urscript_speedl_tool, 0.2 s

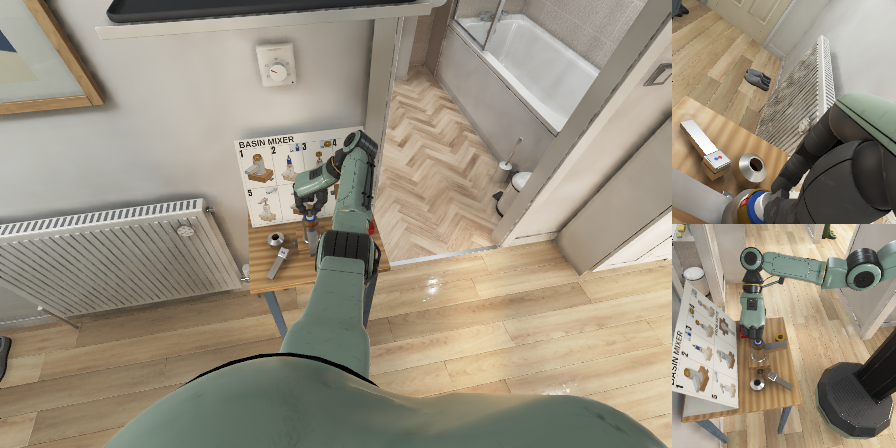R -79 741 615, -8 100 1, -100 -8 -4, 0, tips 19 45 148, 22 69 150, 8 54 76, -13 51 67. Camera 1758, 0 80 61, 100 0 0

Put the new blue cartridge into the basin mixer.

speedl(in_tool([0.000, 0.000, 0.000, 0.00, 0.00, 0.00]), a=5)
rq_move(255)
set_thumb([0.000, -0.028, 0.007])
set_index([-0.004, 0.028, 0.002])
set_middle([0.000, 0.000, 0.000])
set_ring([0.000, 0.000, 0.000])
